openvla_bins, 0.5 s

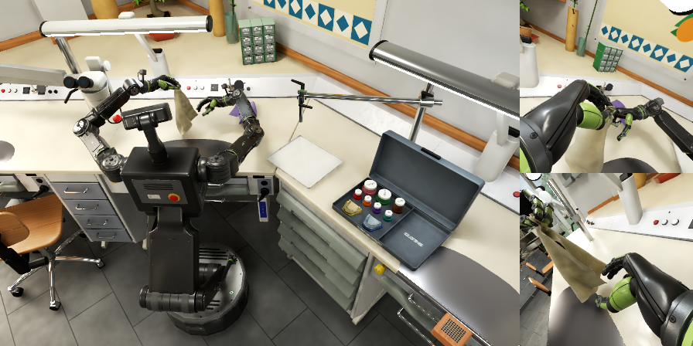R -315 -334 1875, -72 69 -3, -56 -56 60, 43, tips 15 18 124, 24 76 125, 6 76 125, -10 40 66, -21 39 60. L -418 -431 1755, 88 34 33, -8 80 -59, 0, tips 18 -47 121, 23 -59 125, 5 -52 123, -10 -43 56, -22 -42 51. Base. Camera 1235, -6 -70 -71

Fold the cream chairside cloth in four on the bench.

128 128 128 128 128 128 117 128 128 128 128 128 128 128 128 128 128 128 128 128 128 128 127 128 128 120 131 123 0 128 128 128 128 128 128 128 128 128 128 128 128 128 128 128 128 128 128
